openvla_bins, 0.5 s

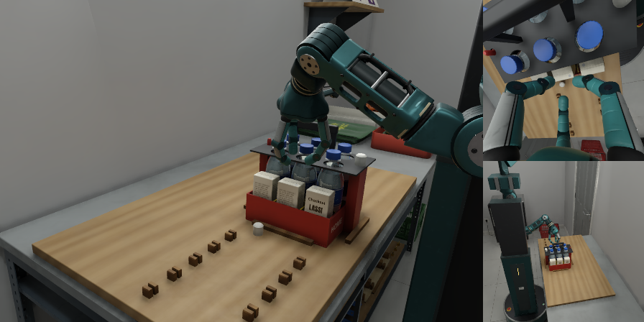R 112 -12 762, -3 85 53, 11 53 -84, 34, tips 0 -25 152, 22 13 152, -22 13 152. Base. Camera 434, 3 -95 -32

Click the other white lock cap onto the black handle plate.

76 193 141 150 117 131 59 128 128 128 128 128 128 128 128 128 128 128 128
